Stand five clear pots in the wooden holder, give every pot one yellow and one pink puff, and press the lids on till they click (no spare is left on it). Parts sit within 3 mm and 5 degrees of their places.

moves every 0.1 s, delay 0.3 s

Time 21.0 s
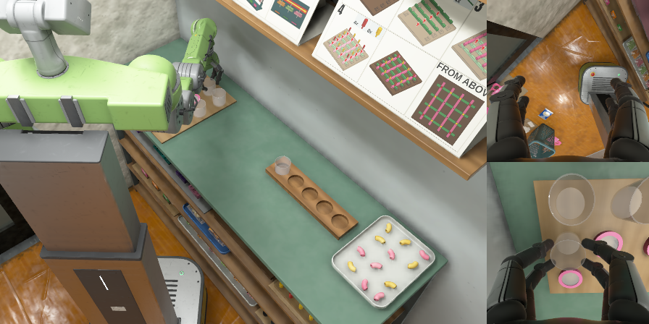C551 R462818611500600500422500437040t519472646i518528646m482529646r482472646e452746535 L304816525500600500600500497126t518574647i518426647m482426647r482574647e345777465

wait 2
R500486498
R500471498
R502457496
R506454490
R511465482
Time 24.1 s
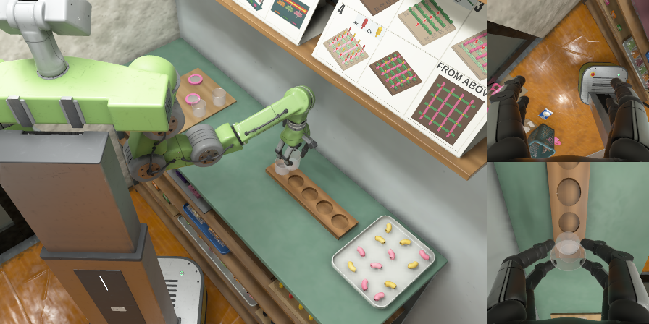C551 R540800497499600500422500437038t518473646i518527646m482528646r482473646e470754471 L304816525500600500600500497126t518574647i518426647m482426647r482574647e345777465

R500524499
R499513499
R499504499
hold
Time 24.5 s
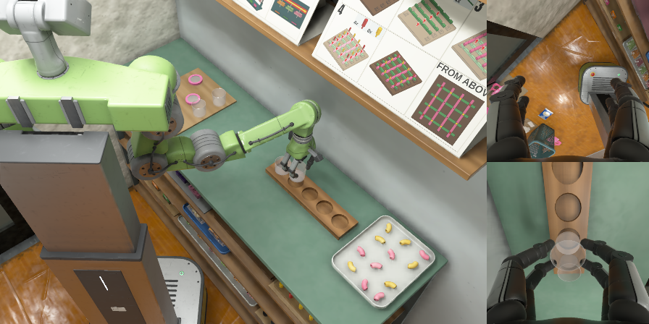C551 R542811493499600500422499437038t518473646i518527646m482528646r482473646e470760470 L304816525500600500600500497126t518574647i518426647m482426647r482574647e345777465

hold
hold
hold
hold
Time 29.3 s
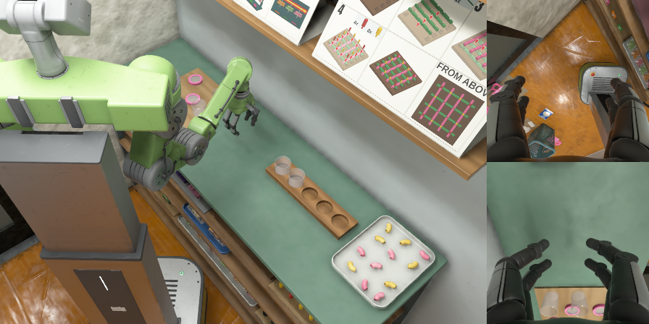C551 R489806545501600499422500437056t519464646i518536647m482536646r482464646e453763480 L304816525500600500600500497126t518574647i518426647m482426647r482574647e345777465

R435498513
R434498510
R435499508
R439501507
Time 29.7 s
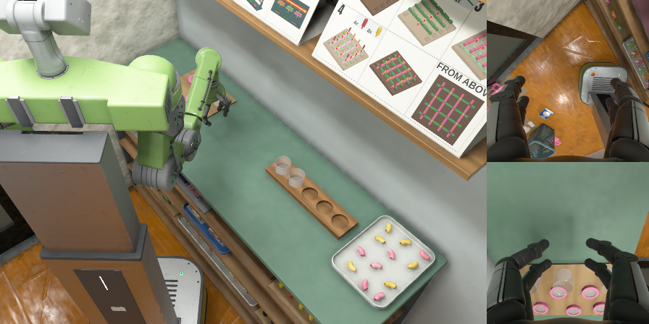C551 R463806555501600499422500437056t519464646i518536647m482536646r482464646e447765483 L304816525500600500600500497126t518574647i518426647m482426647r482574647e345777465

R447502507
R460504505
R474506502
R487504500
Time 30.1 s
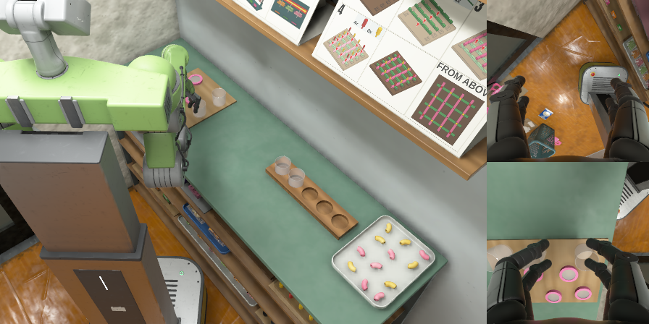C551 R437806558501600499422501437056t519464646i518536647m482536646r482464646e441766486 L304816525500600500600500497126t518574647i518426647m482426647r482574647e345777465

hold
hold
hold
hold
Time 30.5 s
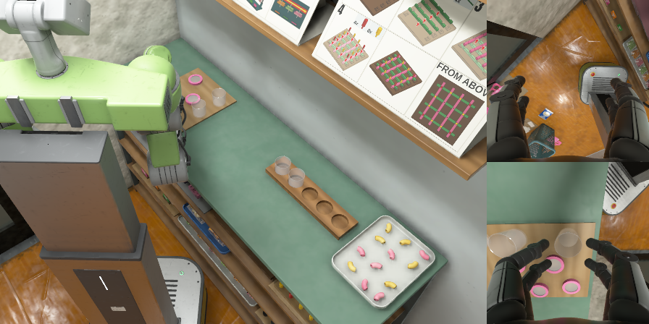C551 R427808560501600499422500437056t519464646i518536647m482536646r482464646e439768487 L304816525500600500600500497126t518574647i518426647m482426647r482574647e345777465

hold
R501500500
hold
hold
hold
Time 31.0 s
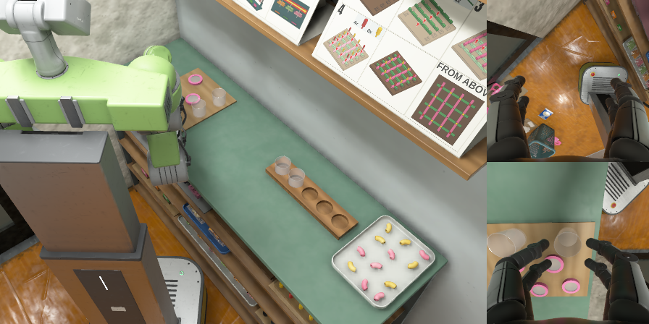C551 R427808560500600500422500437056t519464646i518536647m482536646r482464646e439768487 L304816525500600500600500497126t518574647i518426647m482426647r482574647e345777465

R501510498
R501521498t500502501i500497500m500498501r500503501
R500524499t500508501i500491500m500492501r500508501
R500519500t500512500i500488499m500488500r500512500e501507496
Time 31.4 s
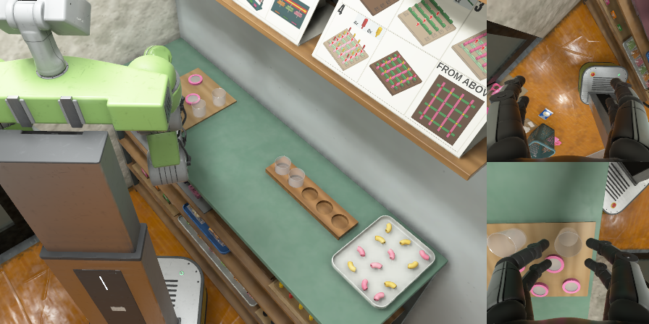C551 R427809560500600500422500437056t519464646i518536647m482536646r482464646e439769487 L304816525500600500600500497126t518574647i518426647m482426647r482574647e345777465

R500513499t500502499i500497499m500497499r500503499
R500506498t500505498i500492498m500492498r500508498
R500503498t499509497i500486496m500487496r500514496
Rt500512497i500482495m500483495r500518495
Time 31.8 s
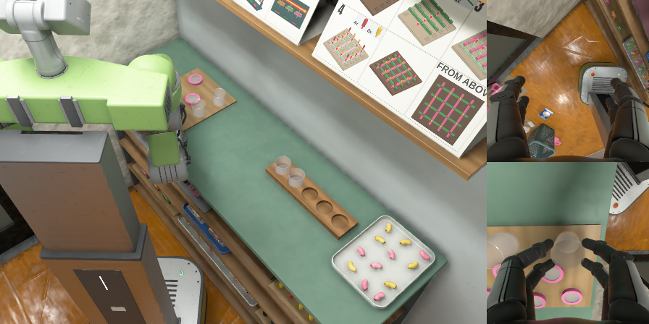C551 R427818560500600500422500437041t519472647i518529647m482529647r482471647e440772486 L304816526500600500600500497126t518574647i518426647m482426647r482574647e345776465

R501501499m500484496
Ri500484496
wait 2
R512492499
R526485498
R545482498
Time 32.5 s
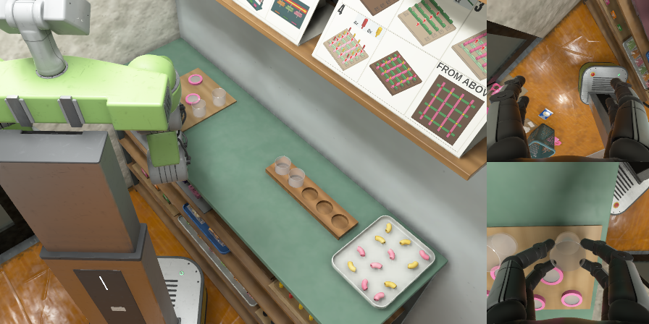C551 R427818560500600500422500437038t519473646i518527646m482527646r482472646e440773486 L304816525500600500600500497126t518574647i518426647m482426647r482574647e345776465

R561485498
R569488498
R571490497
R571491494
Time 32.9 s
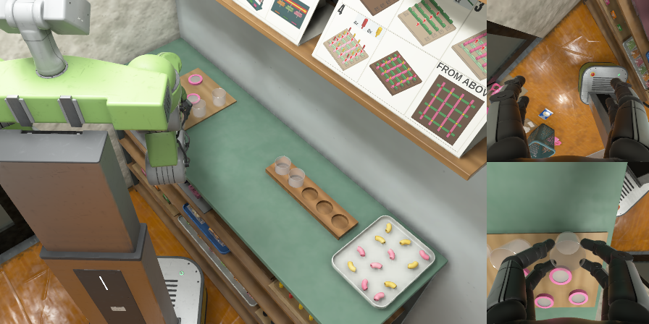C551 R441813559500600500422500437038t519473646i518527646m482527646r482472646e444769485 L304816525500600500600500497126t518574647i518426647m482426647r482574647e345776465

R571491490
R570491485
R569491479
R566490473
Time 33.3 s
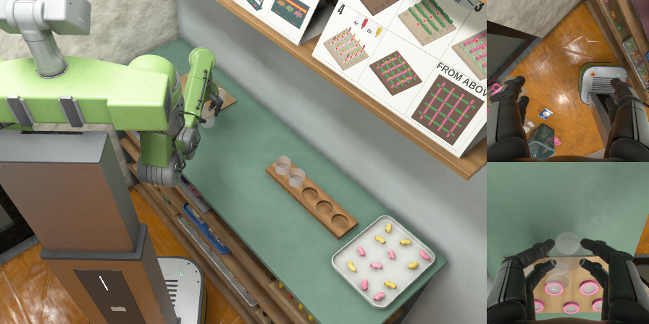C551 R470809558499600500422499437038t519473646i518527646m482527646r482472646e452766486 L304816525500600500600500497126t518574647i518426647m482426647r482574647e345776465

R563490467
R559490461
R556490455
R552491450
